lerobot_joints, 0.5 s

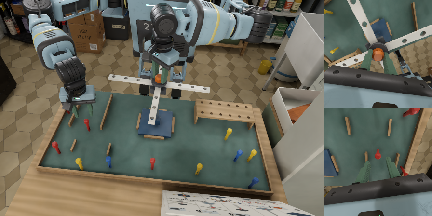R joints 111 43 -101 87 -87 82 29, 543 -268 967, 0 0 -100, 26 -97 0, 42. L joints 121 12 -87 86 -77 97 -145, 469 7 1122, 0 0 -100, -63 -77 0, 29. Torso joints 470. Base. Camera 1061 30 1630, -66 -1 -75, -8 99 7
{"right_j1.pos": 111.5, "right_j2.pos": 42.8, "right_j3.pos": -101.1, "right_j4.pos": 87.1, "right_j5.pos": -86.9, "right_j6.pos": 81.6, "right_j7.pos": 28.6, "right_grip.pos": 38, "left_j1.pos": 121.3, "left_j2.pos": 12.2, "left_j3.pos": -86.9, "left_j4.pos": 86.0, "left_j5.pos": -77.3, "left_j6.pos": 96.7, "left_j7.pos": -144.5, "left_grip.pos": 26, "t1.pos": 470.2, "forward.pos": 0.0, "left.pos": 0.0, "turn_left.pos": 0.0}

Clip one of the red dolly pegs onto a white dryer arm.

{"right_j1.pos": 111.5, "right_j2.pos": 42.7, "right_j3.pos": -101.1, "right_j4.pos": 87.0, "right_j5.pos": -86.9, "right_j6.pos": 81.6, "right_j7.pos": 28.6, "right_grip.pos": 38, "left_j1.pos": 121.4, "left_j2.pos": 12.2, "left_j3.pos": -87.0, "left_j4.pos": 85.9, "left_j5.pos": -77.3, "left_j6.pos": 96.7, "left_j7.pos": -144.6, "left_grip.pos": 40, "t1.pos": 470.2, "forward.pos": 0.0, "left.pos": -0.1, "turn_left.pos": 0.0}
